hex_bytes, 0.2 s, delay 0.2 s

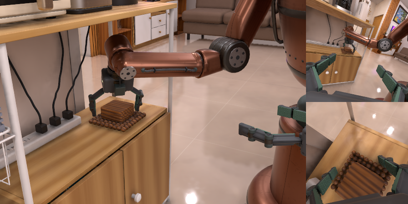R -133 450 1031, -12 91 40, 96 1 28, 138. L 248 313 676, -61 7 79, 79 -3 62, 138. Camera 461, 0 37 93, 100 0 0

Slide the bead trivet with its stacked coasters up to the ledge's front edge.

71D75D7967FD8127FC000800800800800800800000
